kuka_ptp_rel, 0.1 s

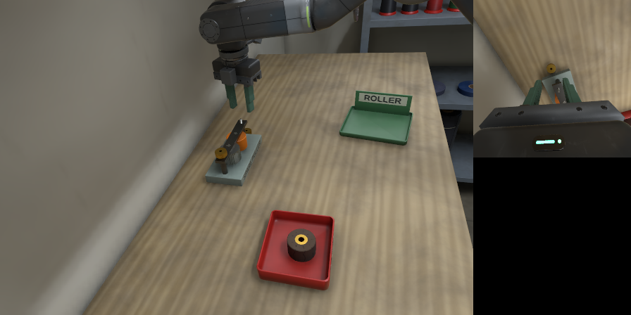R joints 1 63 33 0 84 -77, 776 -81 103, 0 0 -100, -97 24 0, 42. Torso joints 415. Base. Camera 461 625 526, 36 -71 -61, -93 -35 -14

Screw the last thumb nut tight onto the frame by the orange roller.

PTP_REL {A1 0.22, A2 0.54, A3 -0.09, A4 0.17, A5 -0.19, A6 -4.27}
